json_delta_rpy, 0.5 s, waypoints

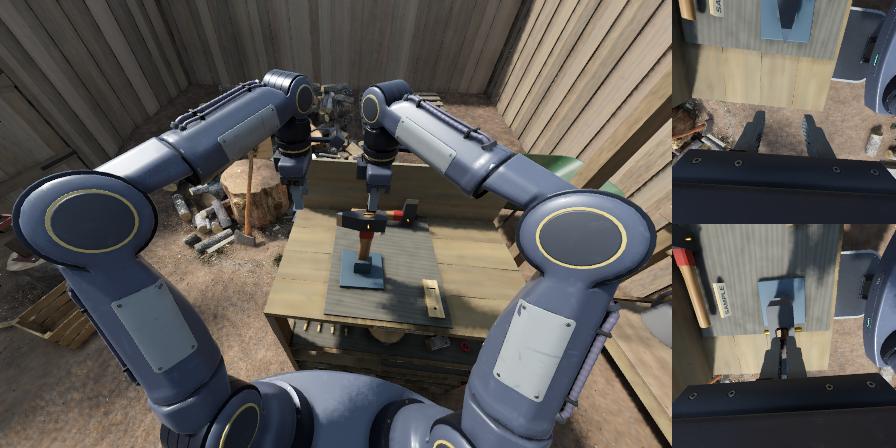R 480 -33 308, -1 -1 -100, -100 -4 1, 6. L 470 141 321, 0 1 -100, -100 -3 0, 45. Base. Camera 54 10 664, 70 8 -71, 11 -99 0

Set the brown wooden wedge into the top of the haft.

{"right": {"position": {"x": 1.0, "y": 2.8, "z": -3.2}, "rotation": {"roll": 0.1, "pitch": -0.1, "yaw": 0.0}, "grip": 0.00}, "left": {"position": {"x": 0.1, "y": 0.2, "z": -0.1}, "rotation": {"roll": 0.4, "pitch": -0.1, "yaw": 0.1}}, "base": {"forward": 0.0, "left": -0.1, "turn_left": 0.0}}
